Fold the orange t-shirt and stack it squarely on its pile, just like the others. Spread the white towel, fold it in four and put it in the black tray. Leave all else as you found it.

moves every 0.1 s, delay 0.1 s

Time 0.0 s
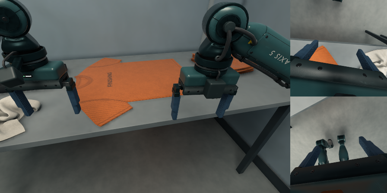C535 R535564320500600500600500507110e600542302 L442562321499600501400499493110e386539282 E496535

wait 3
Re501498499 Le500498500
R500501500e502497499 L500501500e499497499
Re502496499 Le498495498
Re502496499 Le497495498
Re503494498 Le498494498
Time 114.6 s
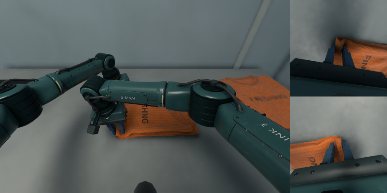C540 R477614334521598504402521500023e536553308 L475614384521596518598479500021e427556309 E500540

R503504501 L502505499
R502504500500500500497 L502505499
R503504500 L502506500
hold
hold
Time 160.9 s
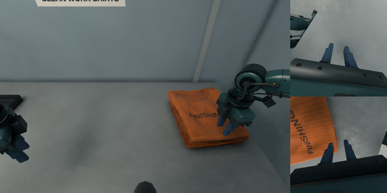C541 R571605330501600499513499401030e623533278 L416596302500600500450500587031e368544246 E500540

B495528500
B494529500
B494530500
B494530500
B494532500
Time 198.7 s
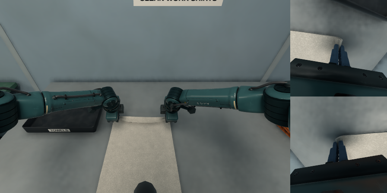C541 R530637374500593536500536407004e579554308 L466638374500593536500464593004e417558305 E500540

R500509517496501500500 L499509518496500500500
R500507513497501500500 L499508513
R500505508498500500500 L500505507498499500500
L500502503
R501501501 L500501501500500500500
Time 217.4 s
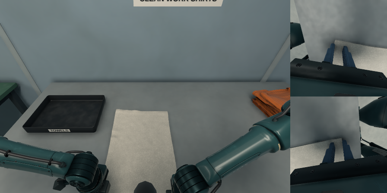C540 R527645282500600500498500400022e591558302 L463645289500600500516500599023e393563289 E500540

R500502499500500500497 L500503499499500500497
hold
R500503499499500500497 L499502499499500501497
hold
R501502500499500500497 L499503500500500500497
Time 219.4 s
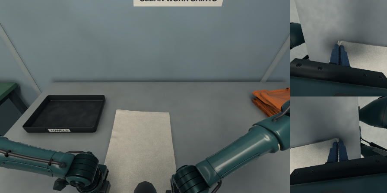C540 R526645281500600500499500400005e591559302 L463645289500600500516500599004e393563289 E500540

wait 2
R502497500499500500500 L500497497499498500500
R503491500 L500491493499497500500
R503483501 L501483490500495500500
R503477502500499500500 L502477490500494500500
R504474503 L501475493500494500500
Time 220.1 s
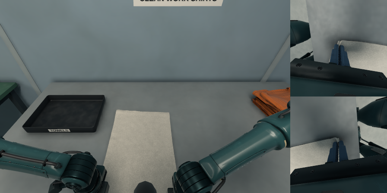C541 R527640281500600500499500400005e593556302 L464640285500600500511500599004e392562289 E500540

R503473504501499500500 L501474498501495500500
R502473507502500500500 L501473503502496500500
R502473511503500499500e504476501 L502472508502497500500
R502473515503500499500 L501473513503498500500
R501473518503500500500 L501473516503499500500
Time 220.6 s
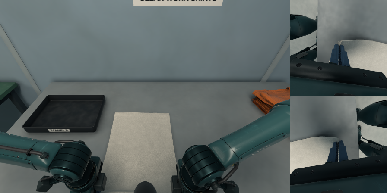C540 R529625285500600503500503400005e596545301 L464625286501600503503497600004e390556289 E500540

R501474521503500500500 L501474519503499500500e501482503
R501476522503500500500 L501475521503498500500e501481503
R501477524503500500500 L501477522503498500500
R501479524503500499500 L501479522503499500500
R500480524503500499500 L501481522503499500500
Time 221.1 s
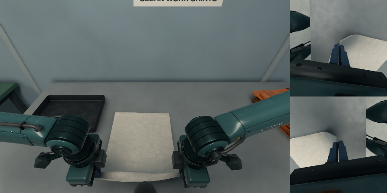C541 R529612297500600508500508400005e600535299 L465612297501600508500492600004e390548290 E500540

R500483523503500500500 L500483522503499500500
R501484524503500500500 L500483523503500500500
R501484526504500500500 L501484525503500500500
R500485527504500500500 L501485527503500500500
R500487528503500500500 L501486528504500500500
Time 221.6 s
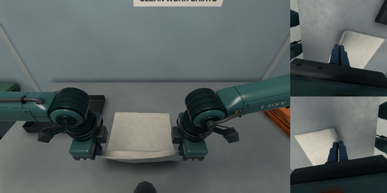C540 R529602309500599514500514401005e601529297 L465603309500599513500487599004e390542291 E500540

R501487529503500500500 L500487529504500500500
R501488529503500500500 L500488530503500500500
R500491527503500500500 L500490527503500500500
R500493524503500500500e496494501 L500493524e505493504
R500495518 L500495519502500500500
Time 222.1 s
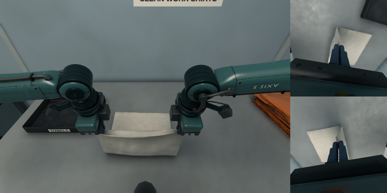C541 R530596324500598518499518402005e601527297 L465597324500598519500481598004e392540293 E500540

R500496513502500500500 L500497513
R500498507 L500498507
L500499503501500500500
hold
hold
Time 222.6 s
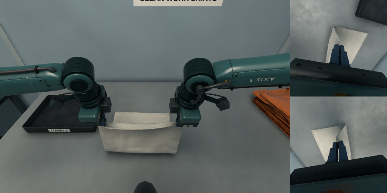C541 R530595329500598521499521402005e600525297 L466595329501598520500480598004e393538294 E500540

hold
hold
hold
hold
hold
R500503504 L500503504
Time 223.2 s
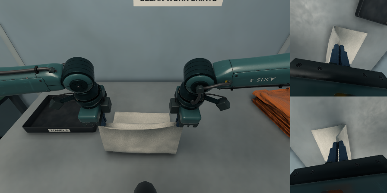C541 R530595329500598521499521402005e600525297 L466595329501598521500479598004e393538294 E500540

R501506509 L500506509
R501510514 L500510515
R501512517 L500512519501500501500
R500514519501500500500 L500514521
R501515520 L499514523502500500500
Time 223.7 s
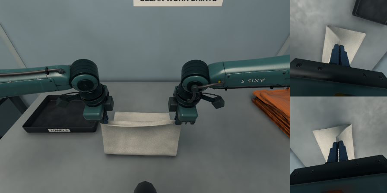C541 R530599335500598520499520402005e599527299 L466599336500598521500479598004e395540295 E500540

R501516521502500500500 L499515523
R501516521 L500516523501501500500
R500516521 L500516522
R501516521501501500500 L500517522502500500500
R500516521 L499516522502500500500
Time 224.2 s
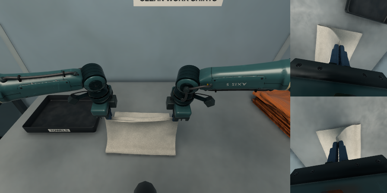C541 R530608346500598522499522402005e595533302 L466608348500598522501478598004e399544299 E500540

R501517520501500500500 L499517522
R501518520 L500517522501501500500e512505507
R500518520501500500500 L500518521
R500518520 L500517520
R500519520501501500500 L499518519501500501500
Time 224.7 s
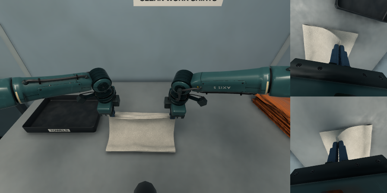C541 R531617357500597523499523403005e590539305 L466617359500597524502477597004e405548302 E500540

R500519519 L499519520
R500519519 L500520520
R500520519 L500520520
R500520520 L500520519500501500500
R500520519 L499519519
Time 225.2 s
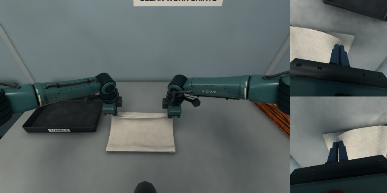C541 R531627367500597523498523403005e583546307 L466627370499597524503476597004e413554305 E500540

R500520519500501500500 L499520519
R500520519 L500520519501500500500
R500519519 L500519519
R500517517 L499517517
R500514515 L499514515
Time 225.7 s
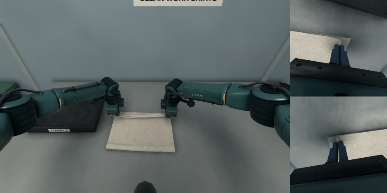C541 R531638377500597523497523403005e573555309 L466638379500597524503476597004e424561307 E500540

R500511511501500500500 L500511511
R500508508 L500507508
R500505504 L499504505
hold
hold
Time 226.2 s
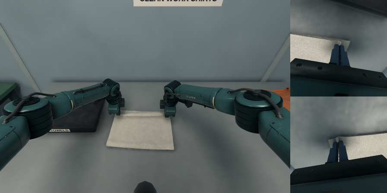C540 R531642382500597524497524403005e566560309 L466642384500597524503476597004e432564308 E500540

hold
R500500502500501500525 L500500501500500500527
R500499503 L500500502
R500500502 L500500502
hold
hold
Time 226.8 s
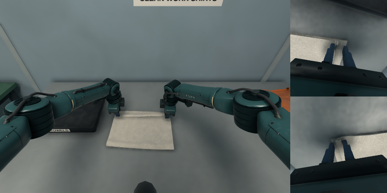C540 R531641383500597524496524403029e565560309 L465641385500597524503476597029e433564308 E500540

R500501500
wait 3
R499495499 L501495498
R499489498 L502489497
R499485498 L501485497
R499485498 L502485498500501500500e493489502
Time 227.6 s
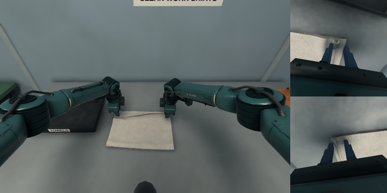C541 R530638382500597524496524403030e567559309 L466639384500597524503476597031e431563308 E500540

R499490499 L501491499
hold
L500500500
hold
hold
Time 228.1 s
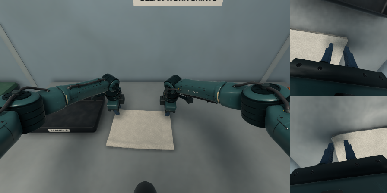C541 R530635382500597524496524403030e568556309 L466636383500597524504476597031e429560308 E500540

hold
R500500500
Re502499501 Le498501500
L500499500
Re504503501 L500499500e495505500
Re505505501 Le495507500
R501500500e506507501 Le494509501
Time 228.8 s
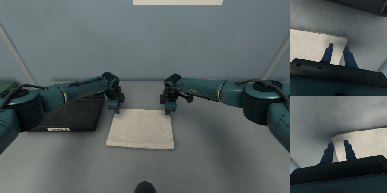C540 R530633382500597524496524403030e569554310 L466633383500597524504476597031e428559308 E500540

Re506506501 Le494507501
R500499500e505508500 Le494509501
Re505508500 Le495509500
Re505509500 Le495510500
Re505510500 Le495511500
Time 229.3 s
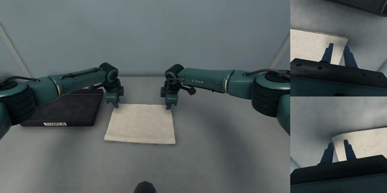C541 R530622382500597524496524403030e572548310 L466623383500597524504476597031e425553309 E500540

R500500500500499500500e504510500 Le496512500
Re503509500 Le497510500
Re502508500 Le497508500
R500501500e502510500 Le497510500
Re502510500 Le497511500
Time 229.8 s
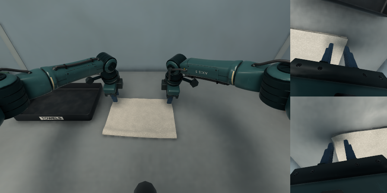C540 R530612382500597524497524403030e574542310 L466612383500597524504476597031e423548309 E500540

Re502508500 Le499510501
R500500500e501506500 L501500500e500506501
Re500504500 L501501500e500505500
hold
R500501500
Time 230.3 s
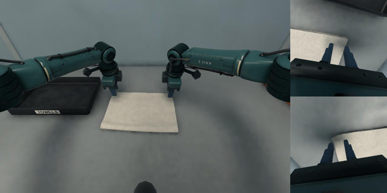C541 R530603382500597524497524403030e575537310 L466604383500597524504476597031e422544309 E500540

hold
hold
hold
hold
R499500496499500500497 L501501496499500500497
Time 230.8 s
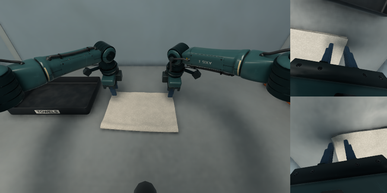C541 R530603382500597524497524403030e575537310 L466603383500597524504476597031e422544309 E500540

R497500492498500499496 L502501491498500500496
R496501487496501499508 L503501486496500500497
R496502485495501500497 L505502483495500499500
R496504486494500500500 L505504485494499499497
R497505490494500500500 L504505488494499500500
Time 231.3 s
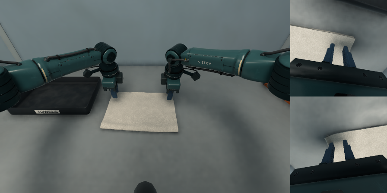C541 R529604376500598518496518402023e576537310 L468604377500598518504482598022e420544309 E500540

R497509493495500500497 L503509492496500500497
R498512496 L502513495497500500500
R498512498499500500497 L501513497498500500497
R499509499 L501509499
R500505500500500500497 L500505500500500500497
